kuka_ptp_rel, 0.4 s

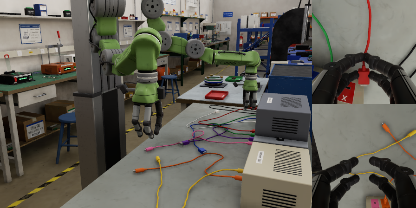R joints 41 -31 83 59 56 -144 -74, 359 -438 191, 0 0 -100, 0 100 0, 18, tips 18 -17 147, 18 17 147, -18 17 147, -18 -17 147. L joints 25 15 50 21 33 -103 -64, 544 414 69, 0 -1 -100, -33 94 -1, 0, tips 18 4 147, 18 -6 147, -18 -15 146, -18 16 145. Torso joints 800. Base. Camera 723 -1170 487, -40 88 -25, 91 41 -2

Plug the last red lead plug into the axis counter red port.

R: GRIP(17.8)
L: PTP_REL {A1 -0.74, A2 0.25, A3 -1.26, A4 1.27, A5 0.44, A6 -0.98, A7 -12.69}
